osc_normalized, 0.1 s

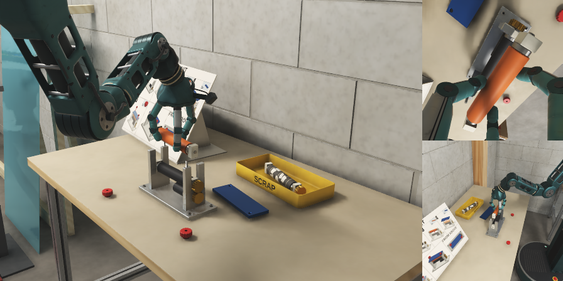R 542 93 168, 1 7 -100, -96 27 1, 56, tips 0 -19 155, 39 23 153, -39 23 153. Base. Camera -306 -620 552, 77 55 -33, 58 -82 0

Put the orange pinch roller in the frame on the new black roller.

[-0.002, 0.001, -0.032, 0.000, -0.001, 0.006, 0.44, 0.000, 0.000, 0.000, 0.000, 0.000, 0.000, 0.000, 0.000, 0.000, 0.000, 0.000, 0.000]
